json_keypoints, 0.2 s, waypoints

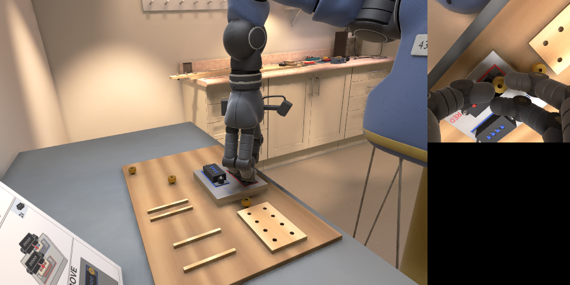R 525 -125 55, 0 0 -100, 71 71 0, 1, tips 0 -16 159, 15 15 161, -15 1 155. Camera 749 333 319, -30 -89 -36, -94 34 -6
{"arm": {"points": [524.6, -124.6, 174.6, 517.6, -132.5, 54.6, 532.7, -117.3, 54.6], "thumb": [0.0, -16.0, 158.6], "index": [15.2, 15.3, 161.1], "middle": [-15.2, 0.7, 155.3]}}

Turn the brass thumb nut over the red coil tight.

{"arm": {"points": [523.9, -124.7, 174.5, 515.0, -129.2, 54.5, 533.3, -121.0, 54.5], "thumb": [0.0, -9.0, 154.6], "index": [15.2, 6.3, 156.1], "middle": [-15.2, 0.8, 155.3]}}
